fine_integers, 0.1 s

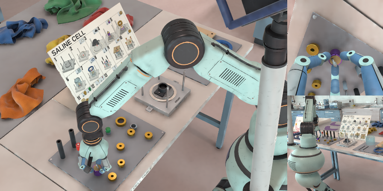R 386 379 38, 0 0 -100, 100 1 0, 24, tips 0 -20 146, 18 10 146, -18 10 146. Base. Camera -181 870 1100, 43 -57 -70, -80 -60 -1
38633,37927,3767,22113,22276,12,2448,0,-1997,14635,1804,986,14635,-1755,1001,14639,0,0,0

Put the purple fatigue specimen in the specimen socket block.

38665,37148,6029,22210,22181,20,975,0,-1016,14213,524,261,14010,-493,277,13990,-10,8,0
